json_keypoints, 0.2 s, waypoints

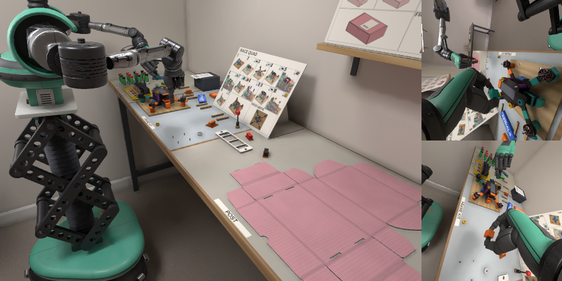R 399 -220 141, 1 0 -100, 34 94 0, 13, tips 14 28 125, 15 66 125, 7 45 64, -10 43 57, -21 41 52. L 439 91 147, 50 -27 -82, 46 89 -1, 10, tips 15 -31 124, 15 -65 125, 7 -45 63, -10 -42 56, -22 -42 51. Base. Camera 62 -1199 494, 41 79 -47, 89 -46 -1
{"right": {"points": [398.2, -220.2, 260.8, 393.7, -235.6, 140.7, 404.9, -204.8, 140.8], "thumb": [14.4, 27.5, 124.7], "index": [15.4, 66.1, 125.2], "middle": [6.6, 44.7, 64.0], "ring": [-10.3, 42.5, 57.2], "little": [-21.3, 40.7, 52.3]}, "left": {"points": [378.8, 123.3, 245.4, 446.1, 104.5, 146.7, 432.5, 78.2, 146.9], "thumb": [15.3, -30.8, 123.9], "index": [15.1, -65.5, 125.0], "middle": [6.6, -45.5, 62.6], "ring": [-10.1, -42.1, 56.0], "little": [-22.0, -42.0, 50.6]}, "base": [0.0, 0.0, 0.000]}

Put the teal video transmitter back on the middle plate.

{"right": {"points": [398.4, -220.1, 260.8, 396.0, -229.5, 140.8, 402.9, -210.7, 140.8], "thumb": [15.0, 35.7, 122.2], "index": [16.3, 58.5, 123.4], "middle": [6.6, 44.8, 64.0], "ring": [-10.4, 42.7, 57.2], "little": [-21.1, 40.7, 52.2]}, "left": {"points": [382.1, 135.0, 233.8, 447.9, 90.1, 143.6, 434.7, 75.0, 143.6], "thumb": [16.1, -38.4, 122.1], "index": [15.9, -58.4, 122.6], "ring": [-10.6, -41.6, 56.8], "little": [-21.6, -42.0, 50.5]}, "base": [0.0, -0.1, 0.000]}
